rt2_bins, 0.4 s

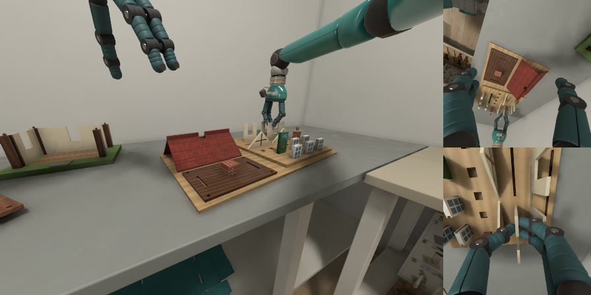R 444 -669 93, 3 -1 -100, 97 -23 3, 1, tips 0 -10 146, 12 9 147, -12 8 147. L 441 -160 238, 4 -25 -97, 99 17 0, 126, tips 0 75 145, 12 -74 147, -12 -74 147. Base. Head -46 18. Camera 160 -67 187, 66 -68 -31, -72 -70 0

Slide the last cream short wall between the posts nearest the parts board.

0 128 128 135 128 128 128 255 128 128 128 128 128 128 128 128 128 128 128 128 128 128 128 0 128 128 128 128 128 128 128 128 128 128 128 128 128 128
